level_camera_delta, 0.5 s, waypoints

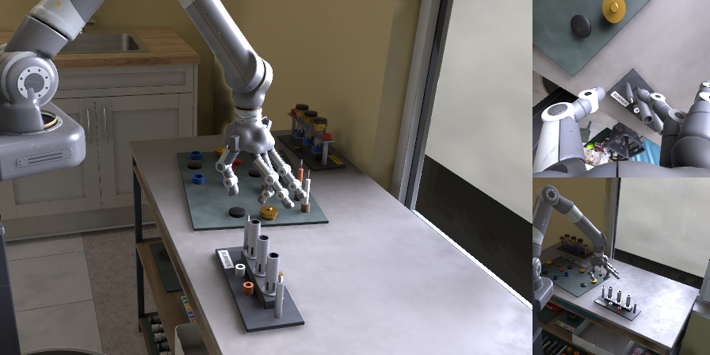R -7 612 1251, 4 100 -3, 86 -5 -51, 55, tips 0 -40 176, 30 125 157, 0 38 178, -30 124 157. Base. Camera 759, 3 42 91, 100 -6 0

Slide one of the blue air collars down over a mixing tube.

R467537682500520500501t500500500i500500500m500500500r500500500 B500500500
